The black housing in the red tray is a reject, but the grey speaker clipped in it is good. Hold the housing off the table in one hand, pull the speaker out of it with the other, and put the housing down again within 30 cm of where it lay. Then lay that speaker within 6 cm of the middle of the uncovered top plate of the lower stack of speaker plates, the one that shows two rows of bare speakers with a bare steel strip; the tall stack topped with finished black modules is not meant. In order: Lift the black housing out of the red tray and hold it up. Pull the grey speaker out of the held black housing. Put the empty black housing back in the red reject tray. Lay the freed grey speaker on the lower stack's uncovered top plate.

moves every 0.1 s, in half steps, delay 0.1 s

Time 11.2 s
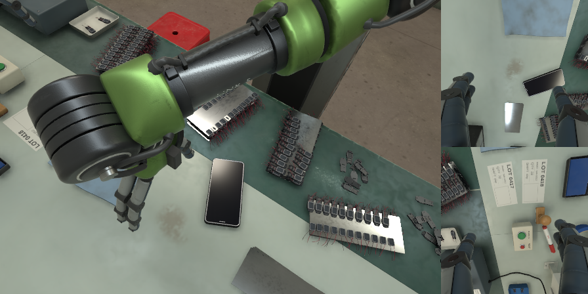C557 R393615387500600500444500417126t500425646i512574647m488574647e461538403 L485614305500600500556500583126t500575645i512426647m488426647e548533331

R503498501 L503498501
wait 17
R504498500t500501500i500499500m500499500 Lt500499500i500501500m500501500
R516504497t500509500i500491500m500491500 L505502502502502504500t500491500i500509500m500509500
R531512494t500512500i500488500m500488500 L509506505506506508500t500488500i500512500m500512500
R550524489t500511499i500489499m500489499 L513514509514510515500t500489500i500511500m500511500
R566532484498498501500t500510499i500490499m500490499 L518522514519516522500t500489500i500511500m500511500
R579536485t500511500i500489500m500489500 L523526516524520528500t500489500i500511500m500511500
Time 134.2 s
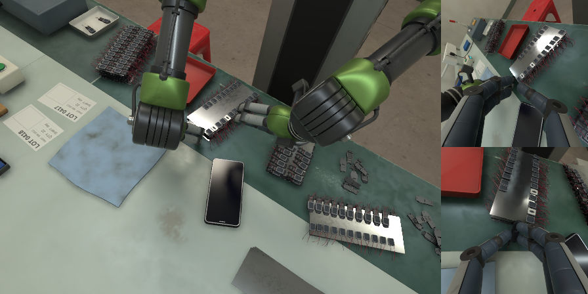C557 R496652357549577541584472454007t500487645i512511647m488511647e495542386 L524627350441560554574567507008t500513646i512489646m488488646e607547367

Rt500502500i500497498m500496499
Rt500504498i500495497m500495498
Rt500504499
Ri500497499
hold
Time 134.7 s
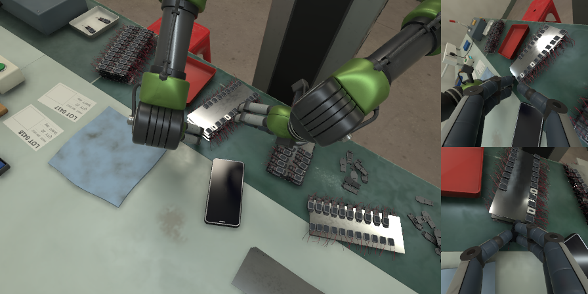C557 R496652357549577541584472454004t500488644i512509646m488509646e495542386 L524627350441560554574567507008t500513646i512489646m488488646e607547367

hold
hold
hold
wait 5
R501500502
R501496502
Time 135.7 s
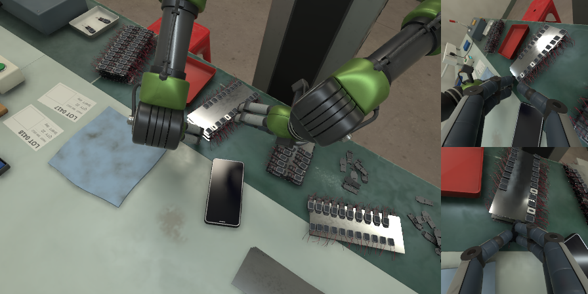C557 R495652357549577541584472454004t500488644i512509646m488509646e495542386 L524627350441560554574567507008t500513646i512489646m488488646e607547367

R501494502
R501492502
R501492502i500497499
R501492502m500498500
Ri500499500m500499500
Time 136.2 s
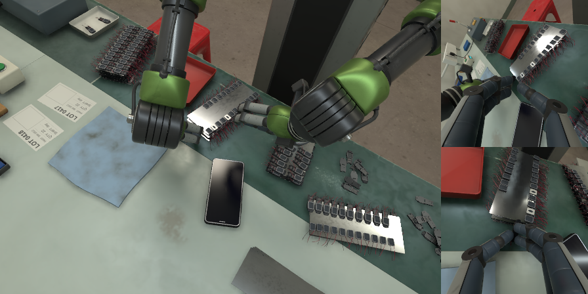C557 R495651357549577541584472454000t500490644i512506645m488506645e496543388 L524627350441560554574567507008t500513646i512489646m488488646e607547367

Rt500501500i500499500m500499500
Rt500501502i500498502m500499502
R500498500
Rt500502501m500499501
Rt500500499i500499500
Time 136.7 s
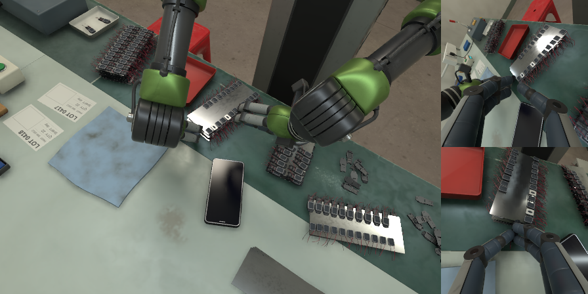C557 R495650357549577541584472454000t500491645i512505647m488505647e496543388 L524627350441560554574567507008t500513646i512489646m488488646e607547367

Rt500501499i500499499m500499499
R502498504t500497500i500504500m500504500
R502496504t500489501i500513500m500513500
R503494505t500484501i500519500m500518500
Rt500487500i500516500m500515500
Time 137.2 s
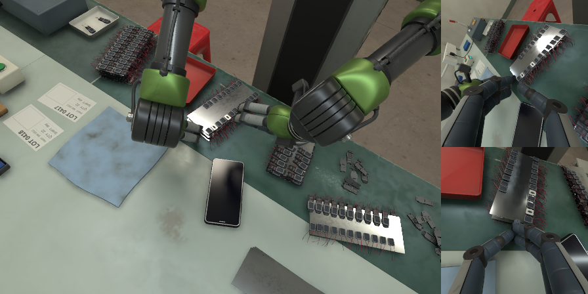C557 R495650357548577541584472454009t500485645i512511647m488512646e496544389 L524627350441560554574567507008t500513646i512489646m488488646e607547367

R503496505
R502496504t500497500
hold
hold
hold
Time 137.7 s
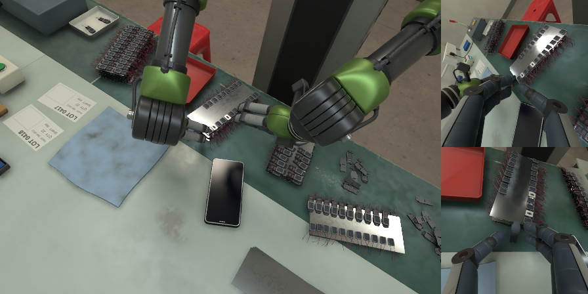C557 R496649358549577541584472454032t500475646i512524647m488524647e496544390 L524627350441560554574567507008t500513646i512489646m488488646e607547367

hold
hold
hold
R502498504
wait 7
R501500502497504504500t500502500i500498500m500498500
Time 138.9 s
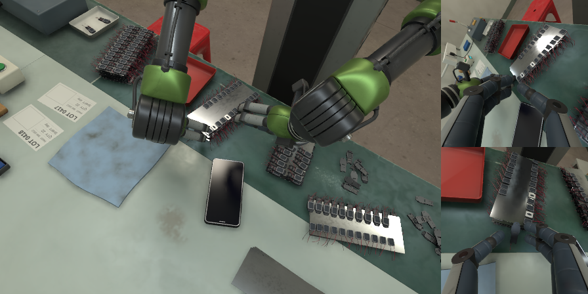C557 R496649358549577541584472454032t500475646i512524647m488524647e496544391 L524627350441560554574567507008t500513646i512489646m488488646e607547367

R501500502497508508500t500509497i500493498m500493498
R504500503493512514500t500503499i500497499m500498499
R504500503492516520500t500510497i500492498m500492498
R504500503491520522500t500501500i500499500m500499500
R504500503490522525500t500507498i500494499m500494499
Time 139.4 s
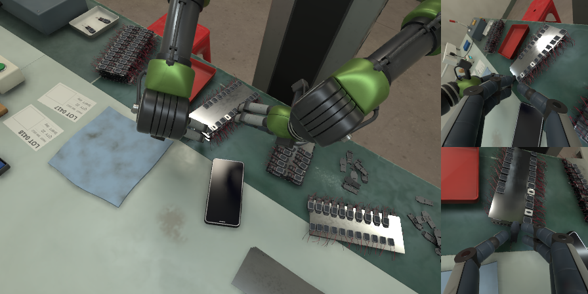C557 R496650358544583534582477448016t500484643i512517645m488517645e498546397 L524627350441560554574567507008t500513646i512489646m488488646e607547367

R504500503490522525500t500494503i500503502m500504502
R504500503490522525500
R504500503490522525500t500494502i500504501
R504500503490522525500i500502500
R504502503490522525500
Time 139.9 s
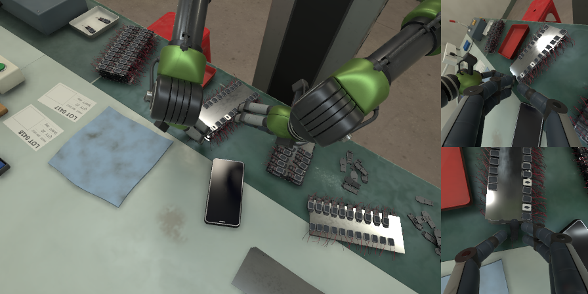C557 R496650358533592522577487437024t500479646i512520647m488520647e500548405 L524627350441560554574567507008t500513646i512489646m488488646e607547367

R504502503490520525500
R504500503492518521500
R503500501493514517500
hold
R501500502
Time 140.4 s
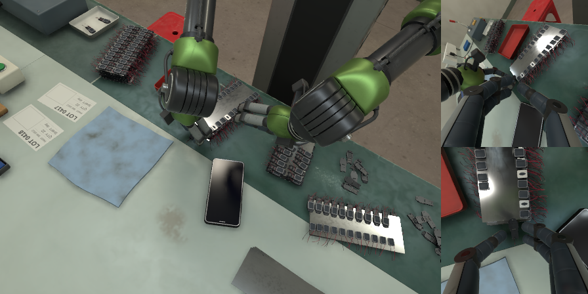C557 R497650358522597513570493429025t500479645i512520647m488520647e501548410 L524627350441560554574567507008t500513646i512489646m488488646e607547367

hold
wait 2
R501502502t500502499i500498499m500498499
R501504502t500507498i500495499m500494499
R503506501t500503499i500498499m500497499
R503508501t500507498i500495499m500494498
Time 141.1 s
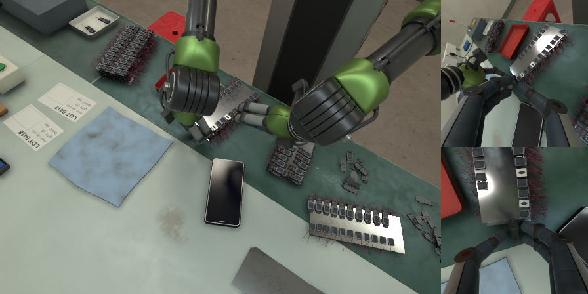C557 R497651358522597513570493429018t500482644i512518646m488517646e501548410 L524627350441560554574567507008t500513646i512489646m488488646e607547367

R503508501499502498500t500497502i500502501m500502501
R501508502i500502501m500503501
hold
Rt500498500
R501502502498500501500
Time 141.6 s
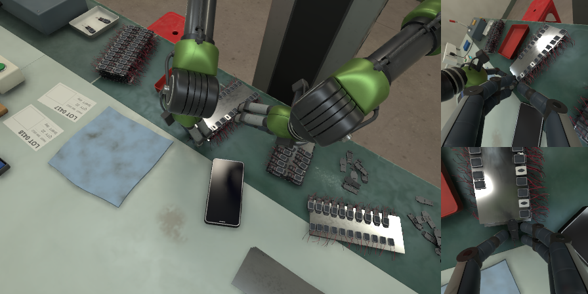C557 R497652357523597512569493428020t500481645i512518646m488519646e501548409 L524627350441560554574567507008t500513646i512489646m488488646e607547367

hold
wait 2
R502500504
Rt500498500
R504500505t500498501
Rt500498501
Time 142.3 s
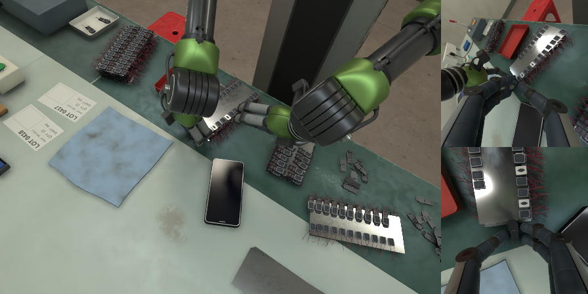C557 R497652358522597512569493428021t500481645i512518646m488519646e501548410 L524627350441560554574567507008t500513646i512489646m488488646e607547367

Rt500498501
hold
hold
Rt500504500i500496500m500495500
Rt500505500
Ri500495500m500495500
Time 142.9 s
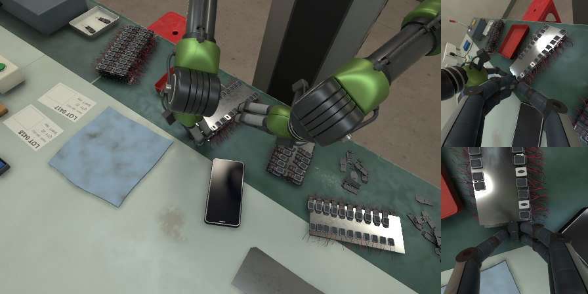C557 R497652358522597512569493428016t500482645i512516647m488516646e501548410 L524627350441560554574567507008t500513646i512489646m488488646e607547367

Rt500505500i500495500m500495500
Rt500505500i500495500m500495500
Rt500499500i500499500m500495500
R499502503t500503499i500497499m500498499
Rt500507497i500495498m500496498
